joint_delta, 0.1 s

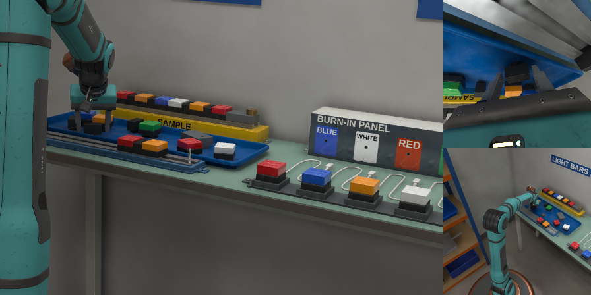R joints -22 6 110 10 37 -20, 723 289 31, 38 27 -88, -58 82 0, 60. Camera -712 -676 453, 89 37 -26, 40 -92 5

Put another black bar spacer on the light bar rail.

R499500500499500501460
